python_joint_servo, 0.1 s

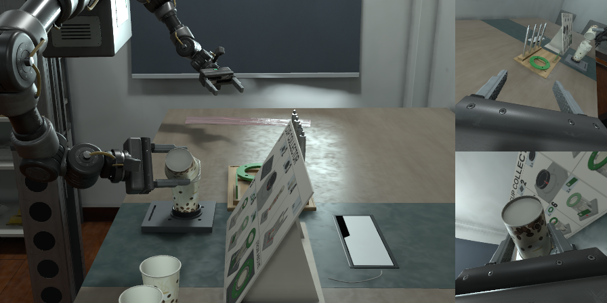R joints -36 74 -53 114 64 17 -76, 297 -425 203, 93 35 -15, 7 -56 -83, 61. L joints 53 74 -109 101 16 33 -127, 426 324 194, 40 -86 -31, -91 -42 2, 88. Torso joints 844. Base. Camera 352 -1556 625, 4 94 -33, 100 -4 -1
right.servo_j([-0.621, 1.298, -0.921, 1.990, 1.110, 0.304, -1.331])
right.gripper.move(0.061)
left.servo_j([0.927, 1.285, -1.906, 1.765, 0.272, 0.570, -2.216])
left.gripper.move(0.088)
torso.move(0.844)
base.move(0.000, 0.000, 0.000)

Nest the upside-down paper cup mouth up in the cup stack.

right.servo_j([-0.613, 1.294, -0.915, 1.990, 1.092, 0.369, -1.180])
right.gripper.move(0.060)
